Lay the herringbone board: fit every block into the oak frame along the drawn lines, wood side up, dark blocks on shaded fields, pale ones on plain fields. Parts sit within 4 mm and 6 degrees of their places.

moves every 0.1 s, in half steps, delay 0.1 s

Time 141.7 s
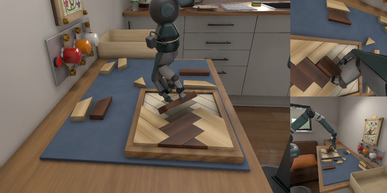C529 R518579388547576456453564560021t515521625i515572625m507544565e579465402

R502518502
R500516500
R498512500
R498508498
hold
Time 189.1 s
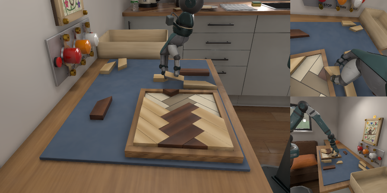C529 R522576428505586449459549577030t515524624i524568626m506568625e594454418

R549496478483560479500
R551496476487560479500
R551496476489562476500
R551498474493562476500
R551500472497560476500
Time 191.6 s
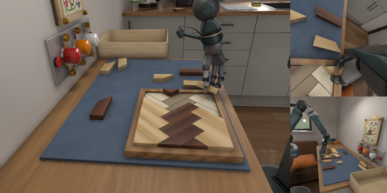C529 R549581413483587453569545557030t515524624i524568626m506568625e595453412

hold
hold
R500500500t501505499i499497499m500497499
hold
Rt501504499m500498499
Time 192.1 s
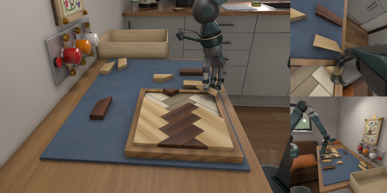C529 R549582413483587453569545557029t516524624i524568625m506568625e594453412

R500496500t500501500i500499500m500499500
R500492500t500499500i500501500m500501500
R500492500t500497500i500504500m500504500
Rt500495500i500506500m500506500
R500498500t500492500i500510500m500509500
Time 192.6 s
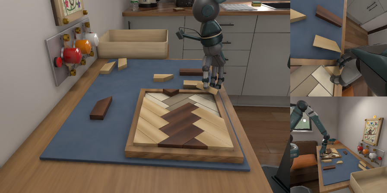C529 R549581413483587453569545557034t516521624i524570625m506571625e595452412

Rt500495500i500507500m500506500
hold
hold
Ri500499500
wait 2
R500490498500504492500
R500482494501508482500
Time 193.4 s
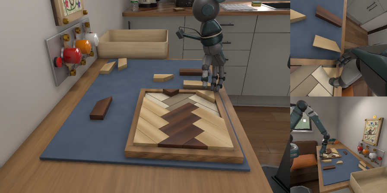C529 R549581413483587453570544556047t515515624i524577625m506578625e595452412

R498484488505516468500
R497492486508522454500
R497502484514522447500
R499508484518520445500
R499516482522518445500i500501500
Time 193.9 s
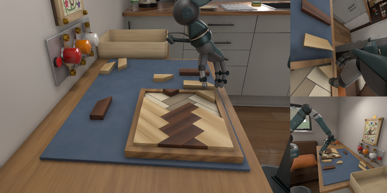C529 R550578410509592461589510545047t515515624i524577625m506578625e580463410

R497522484522516449500
R498528490518510463500
R500526494511506478500
R504516500506502490500
R506506504
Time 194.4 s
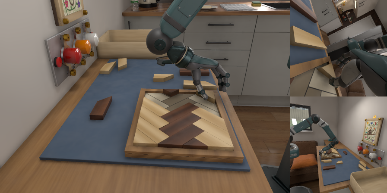C529 R550584407537589473590473534048t515515624i524578625m506578625e567479407

R506500510500502500500
R506500512500504500500
R506500512500504500500
R504500510
hold
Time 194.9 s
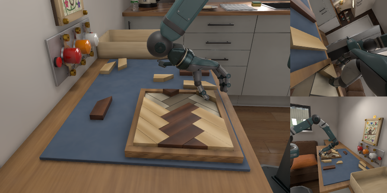C529 R552584410537589472591472532048t515515624i524578625m506578625e567478410

R500498502500500500500t500501500
R500494498
R498488498
R498480498
R500474500
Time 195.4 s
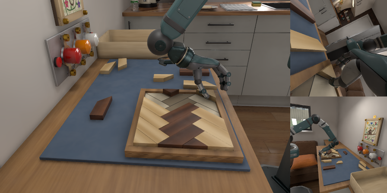C529 R552582410537589472591472532048t515515624i524578625m506578625e568477410

R500480500
hold
hold
hold
hold
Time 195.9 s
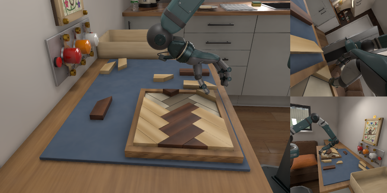C529 R552579410537589472591472532047t515515624i524578625m506578625e569475409

Rt500497501i499504501m500496498
Rt500489501i497513501m499480487
Rt500480500i495518500m499472472
Rt500479499i494521498m500472458
Rt500482497i494515497m501486464
Rm501495479
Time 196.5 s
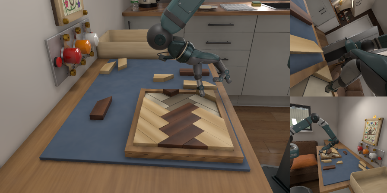C529 R552579410537589472591472532067t515492624i517604625m505544583e569475409

Rt500496499i498502499m501499492
Rm500500497
hold
Rt500508502i500495501m500500499
R494492506492498504500t500512502i500487501
R487484513482494511500t500515501
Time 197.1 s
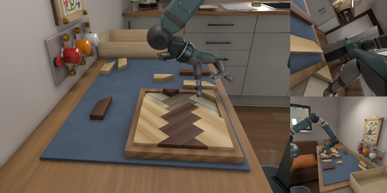C529 R552579410537589472591473532065t515491624i516599626m506544574e570475410

R473480525469488519500t500511500i500493499
R459482536459480528500t500509499i500493499
R452484540453474534500t500504500i500497500
R450488542455468536500t500504500i500496500
R450492540460464538500t500504500i500497500
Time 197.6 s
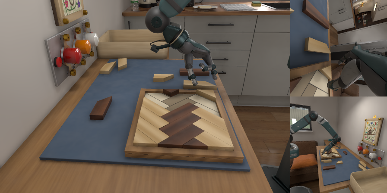C529 R542574417524582448586507551043t515507624i516586626m506544574e574470418

R450492538462460538500t500502500i500498500
R448492538466456537500t500502500i500497500
R448494538470454537500t499500500i499500500
R447496536474452537500
R447496536478450537500i500501500
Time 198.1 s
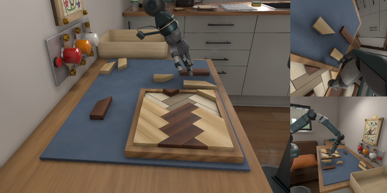C529 R528572427523569432551551569039t515510625i515583626m506544574e576470424

R447498532481448535500
R447498532485444535500
R447498532487442533500t501500500
R449498532491442532500
R451498530495442530500
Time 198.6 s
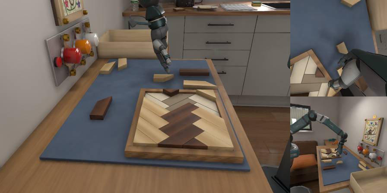C529 R514571437537568436494570571039t515510625i515584626m506544574e574473427

R451498528497442530500
R451498528501440528500
R451500526503440528500
R453500526507440526500
R453500524509440526500
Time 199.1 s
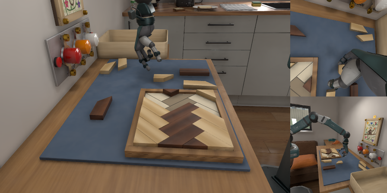C529 R501571445547579460441562552039t515510625i515584626m506544574e572476429

R453502524511438524500
R455502524515438523500
R457500524517440523500
R459502522519440521500
R459504522523440521500
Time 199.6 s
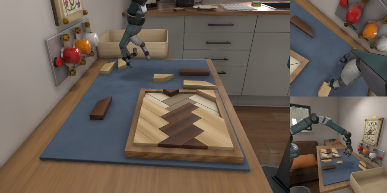C529 R489572453541591497410541515039t515510625i515584626m506544574e571478429

R457504524525442519500
R459504524527444519500
R461506524531444519500
R461508524533444519500
R461508526537446516500
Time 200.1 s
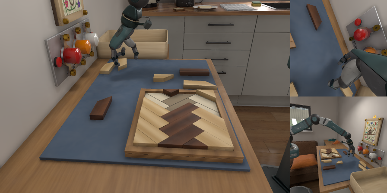C529 R475574462513590541409527469039t515510625i515584626m506544574e570479428

R461510526539448514500
R461512526541450514500
R461514528543450514500
R461516528547452514500
R463520528549456512500
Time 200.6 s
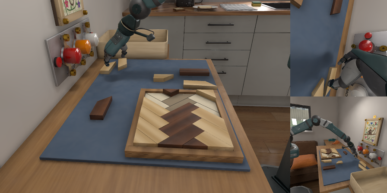C529 R464576469480571567424532443039t515510625i515584626m506544574e567484429

R463522528547460512500
R471524523538470508500
R481522515526480505500
R490512506514490503500
hold
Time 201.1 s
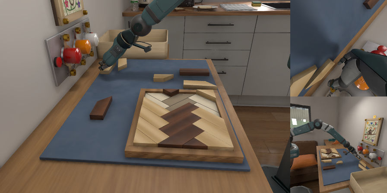C529 R455581475454543577439548437039t515510625i515584626m506544574e564491431

R500500500
hold
hold
hold
R502510500t500502500i500498500
R502520502t500505500i500495500m500500497
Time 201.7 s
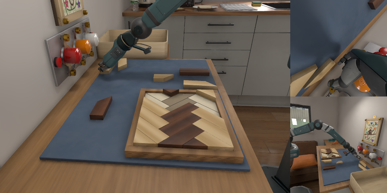C529 R456582475454543578439548437038t515510625i515583626m506544574e564491431

R502524502t499500500i499500500m500500501
R500522502t500499500i500502500m500500501
R498512508
R499504516500502500500
R500500512t500499500
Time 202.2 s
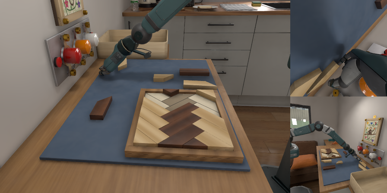C529 R456586477455543578438548438038t515511625i515584626m506544574e563495432

R500498504
R500490498
R500480498
R500474498
R500472498
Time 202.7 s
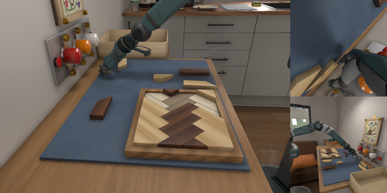C529 R456582478455543578438548438039t515510625i515584626m506544574e563492432

R500482500
R500494500
hold
hold
hold
R514488491500498498500
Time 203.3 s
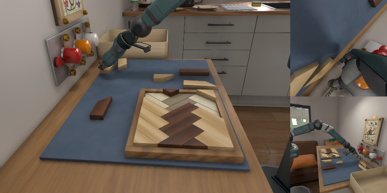C529 R456580477455543578438548438039t515510625i515584626m506544574e564491432

R529478479500498496500
R558472458498496492500
R585476438496496488500
R601480430495494484500
R607484425495494482500
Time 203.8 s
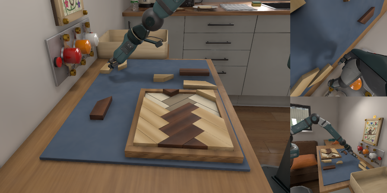C529 R473574465455548575445551434039t515510625i515584626m506544574e573473426

R607488425495492482500
R607490425495492482500
R607492425495492482500
R609494423495492482500
R607496423495490482500
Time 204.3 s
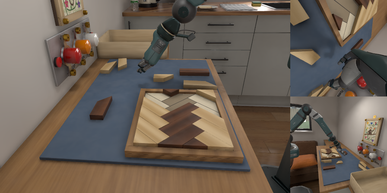C529 R501572444457558570458556428039t515510625i515584626m506544574e589456417

R607498425497488482500
R607500423497486482500
R607502423497486482500
R607508423497484482500
R605516424499482482500
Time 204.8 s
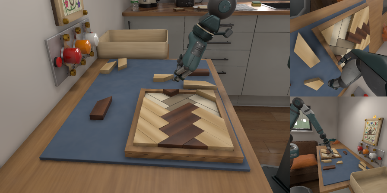C529 R533573422457566562479560422039t515510625i515584626m506544574e606447409

R591524432499482484500
R574530445499486486500
R543534466500492490500
R515534485
R506524500
